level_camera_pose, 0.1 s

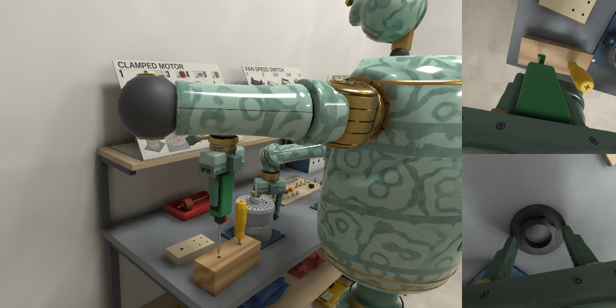R 165 524 1125, 1 100 -2, 96 -1 26, 64. L -8 317 736, 0 100 -1, 63 1 78, 42. Base. Camera 548, 1 27 96, 100 -5 0
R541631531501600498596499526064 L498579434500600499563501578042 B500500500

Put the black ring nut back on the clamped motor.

R541633531500600499596500526064 L498582434500600499563501578032
